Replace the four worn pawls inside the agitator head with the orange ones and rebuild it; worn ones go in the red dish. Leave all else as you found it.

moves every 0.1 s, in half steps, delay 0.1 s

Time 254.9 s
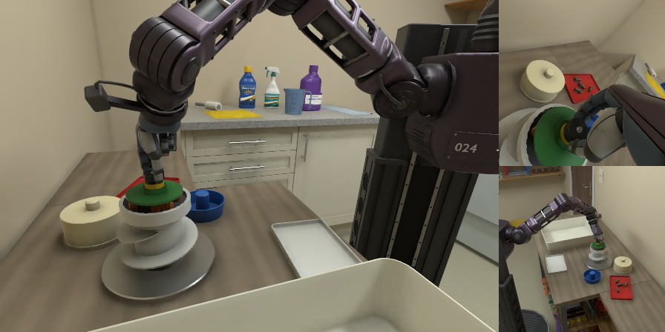C519 R466540349500600500450500587025t509520604i520557605m506558605r491536547l482535543e519462372

Rt510527490i499486496m498486494
Rt503510498i499495499m499495499
Rt499499500i499501500m500501500
Rt499497500i499503500m501503500
R503498500t500495500i499505500m501505500
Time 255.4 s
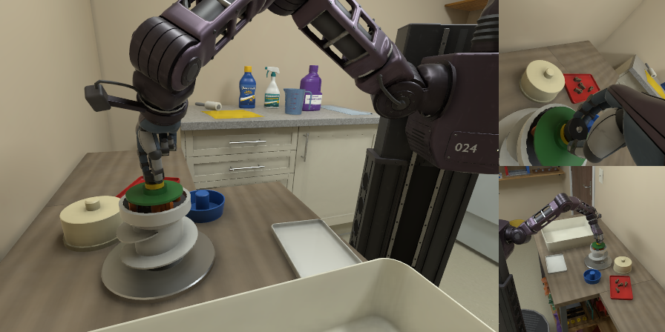C519 R466540349500600500450500587028t508519604i520559605m506560605r491536547l482535543e519462372

Rt503492500i500509500m500508500r500500501l500500502
Rt504494500i500507500r500498505l500499503
Rt503497500i500503500m499502500r500499504l501498505
R503496500t502500500i500499500l500499503
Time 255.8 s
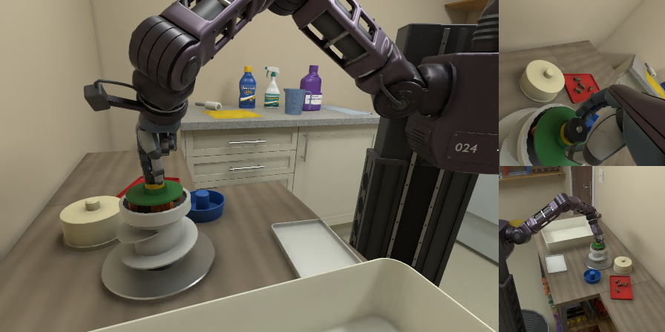C519 R466539349500600500450500587042t511512604i520567605m506567605r491535550l482534545e519462372

R503478500r500499503l500500503
R501456501l500500501e511482503
R497442503500498500500r500499503l500500501e521472496
R490442507500496500500l500500501e518476496
